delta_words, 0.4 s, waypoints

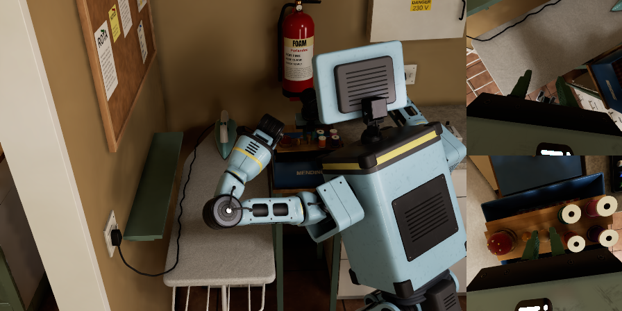R 250 1034 1798, 1 95 31, 100 -1 -1, 21. L 3 932 1418, -32 90 28, 66 0 76, 50. Base. Camera 2095, -3 52 85, 100 6 0

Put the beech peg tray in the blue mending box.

R down 42 near 1 tipaway 0 close 21 L right 0 tipaway 0 B500500500
